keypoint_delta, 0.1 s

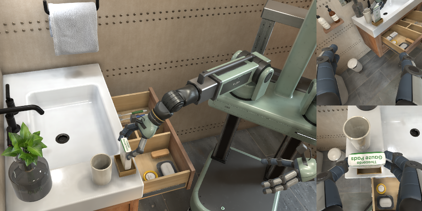R -29 902 754, -60 77 -22, -34 0 94, 67, tips 0 -46 145, 12 37 147, -12 37 147. L 418 796 590, -87 48 12, 30 31 90, 126, tips 0 75 145, 12 -74 147, -12 -74 147. Camera 1879, 7 67 74, 100 -10 0

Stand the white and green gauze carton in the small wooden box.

R501522499494500515504500487t500509499i500491499m500492499 L500500500
